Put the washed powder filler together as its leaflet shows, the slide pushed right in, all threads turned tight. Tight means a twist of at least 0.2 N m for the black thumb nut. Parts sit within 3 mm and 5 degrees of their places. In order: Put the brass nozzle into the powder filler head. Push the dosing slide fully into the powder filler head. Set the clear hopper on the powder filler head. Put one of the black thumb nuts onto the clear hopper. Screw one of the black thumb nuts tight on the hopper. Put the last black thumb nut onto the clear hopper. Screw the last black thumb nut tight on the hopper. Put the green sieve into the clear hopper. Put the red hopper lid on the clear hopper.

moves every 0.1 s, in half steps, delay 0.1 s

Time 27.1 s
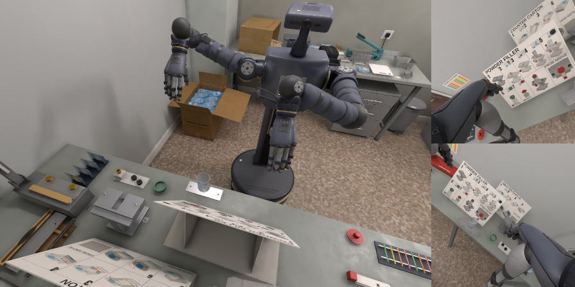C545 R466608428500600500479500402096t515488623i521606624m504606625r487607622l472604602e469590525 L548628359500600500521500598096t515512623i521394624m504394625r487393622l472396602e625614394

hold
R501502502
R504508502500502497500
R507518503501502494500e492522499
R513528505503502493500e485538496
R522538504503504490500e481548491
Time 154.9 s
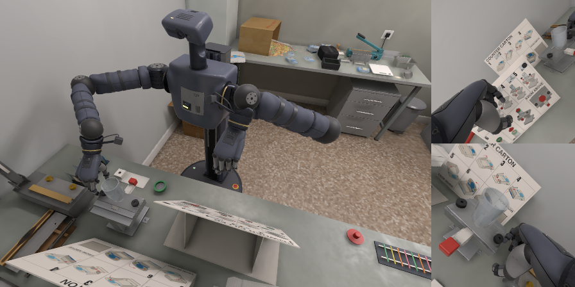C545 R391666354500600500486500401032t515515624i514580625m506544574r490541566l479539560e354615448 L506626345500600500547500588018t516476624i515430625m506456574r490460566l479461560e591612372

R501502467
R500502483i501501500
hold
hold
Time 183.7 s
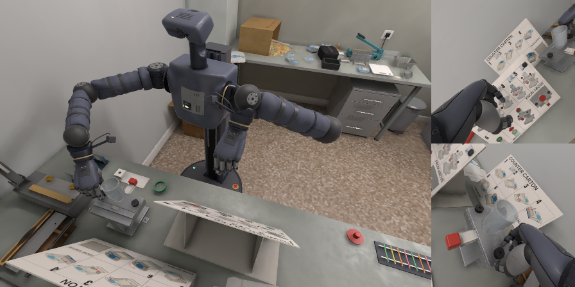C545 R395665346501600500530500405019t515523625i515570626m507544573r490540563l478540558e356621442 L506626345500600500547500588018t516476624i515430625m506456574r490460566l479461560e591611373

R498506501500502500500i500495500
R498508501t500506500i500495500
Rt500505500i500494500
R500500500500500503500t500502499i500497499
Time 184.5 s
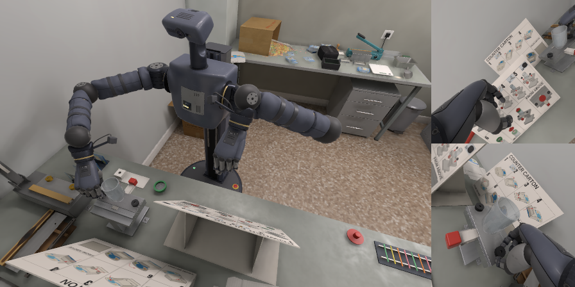C545 R395667346499600500529500404009t515530624i515564625m507544572r490540564l479539558e356621442 L506626345500600500547500588018t516476624i515430625m506456574r490460566l479461560e591611373

R500500500502546499500m500500497r500500497e502506499
R500500500500566500500i503478492m500500497r500500497l501501498
R496498501498558501500t505522493m500500497r500500497l500500498
R493498500500550500500
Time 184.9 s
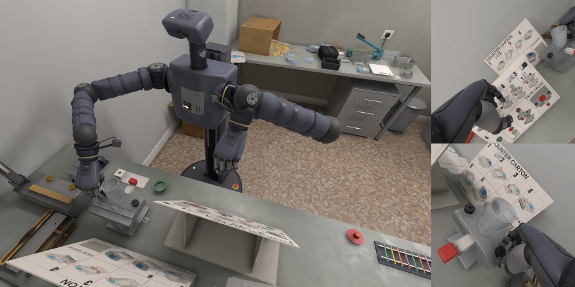C545 R395667346500600500500500400008t511531624i517563625m507544568r490540561l479540555e357621441 L506626345500600500547500588018t516476624i515430625m506456574r490460566l479461560e591612373

R491500501502564499500t510522493m500500497r500501497l500500498
R498500501500568500500
R503498500500542500500t509522492m500500497l500501499
hold
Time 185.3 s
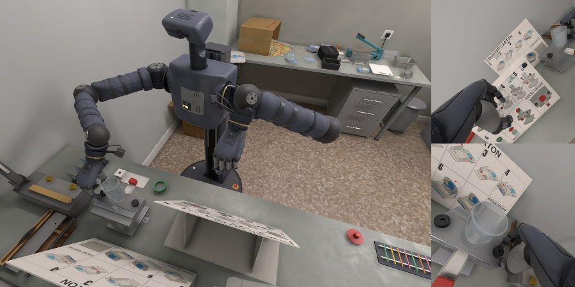C545 R393667346500600500456500410006t511531624i518561625m507544565r491541557l479540552e360621436 L506626345500600500547500588018t516476624i515430625m506456574r490460566l479461560e591612372

Rt512522492m500501498r499501499l500501499
R503498500500500500500
Rt509514496i501487495r500501500
R504496499t502503499i500497499m500499501r501500500
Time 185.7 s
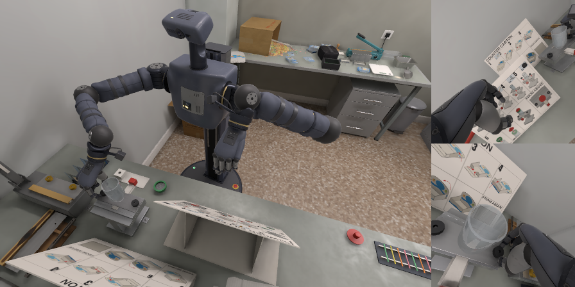C545 R393667346500600500451500413006t510532623i518561625m507545562r490541556l478541551e360621436 L506626345500600500547500588018t516476624i515430625m506456574r490460566l479461560e591612372

R506494498t500499500i500501500r501499501l500499501
Rt500498500i500502500
R506496501t501497500i500503500
R506496501t503495500i500505500m500500501
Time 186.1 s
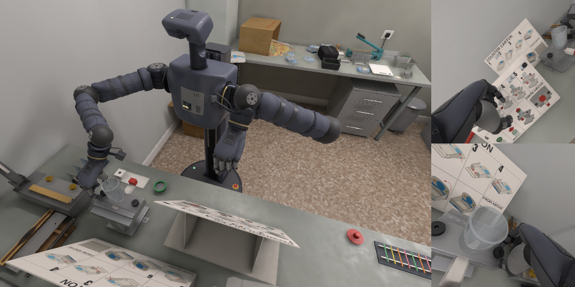C545 R394666346500600500451500413009t508529623i518563625m507544563r491541557l478540552e360620435 L506626345500600500547500588018t516476624i515430625m506456574r490460566l479461560e591612372

Rt506493500i499507500m500499505r499499502l500500502
Rt505495501i498505500m500499507r499501505l501499505
R498500501m500499507r499500505
Rt502500501m500500505r500499503
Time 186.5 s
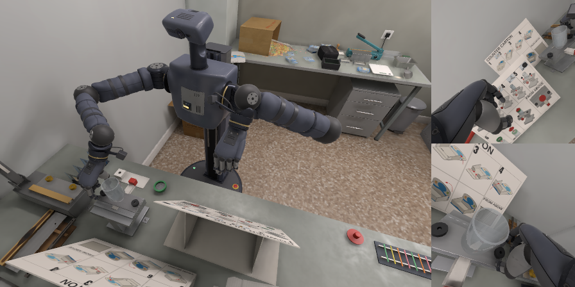C545 R395666346500600500451500413019t513523624i517570625m507543568r490540560l478539555e361620435 L506626345500600500547500588018t516476624i515430625m506456574r490460566l479461560e591612373

Ri499500500m499501504r500499503l500500502
R500488500t501495500i499506500l500500502
R500456500t500486500i499515500r500500502
R500424500t500481500i499519500l500500501e503456498
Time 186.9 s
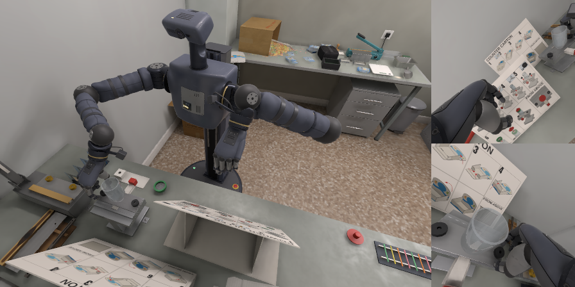C545 R395665346500600500451500413022t515521625i515572625m506543574r490540564l479539558e361620435 L506626345500600500547500588018t516476624i515430625m506456574r490460566l479461560e591612373

R501404502r500501501
R506396505i500506500
R514396512
R525408524
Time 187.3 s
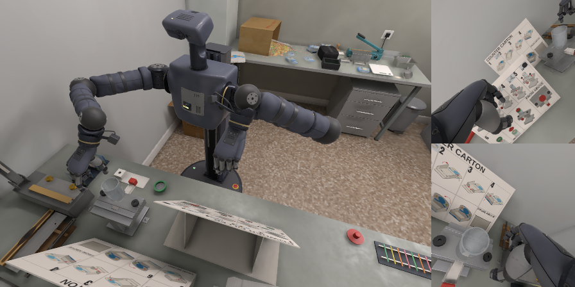C545 R395645346500600500451500413049t515503625i514591625m506544574r490540566l478539559e362610434 L506626345500600500547500588018t516476624i515430625m506456574r490460566l479461560e591612372

R546436544500494500500e503458508
R562468559500490500500e498474511
R568506567500492500500e496496508
R566536566502492499500e495510503
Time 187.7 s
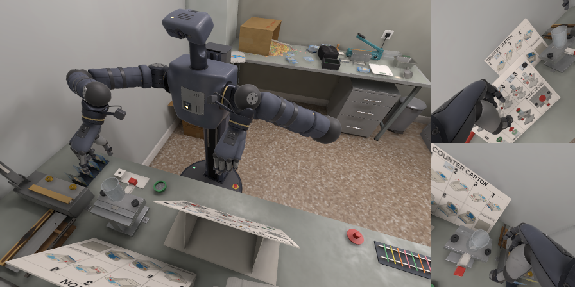C545 R407631357500600499455499411050t515502625i515591626m506544574r490540566l478539559e362602436 L506626345500600500547500588018t516476624i515430625m506456574r490460566l479461560e591612372

R566552561502490499500
R565562557503490500500
R564568548502492499500
R561574537502492499500
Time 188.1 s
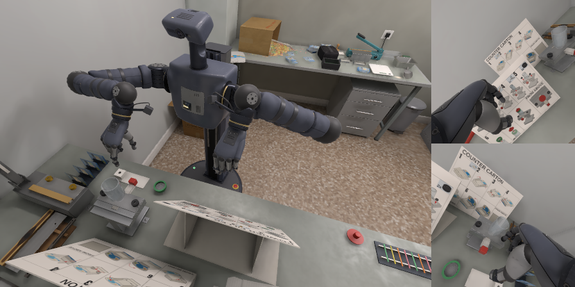C545 R420641369499600500461500408050t515502625i515591626m506544574r490540566l478539559e362605435 L506626345500600500547500588018t516476624i515430625m506456574r490460566l479461560e591611373

R555582522500492500500
R546590506500492500500e518538470
R536594499502492499500
R527592496500494500500
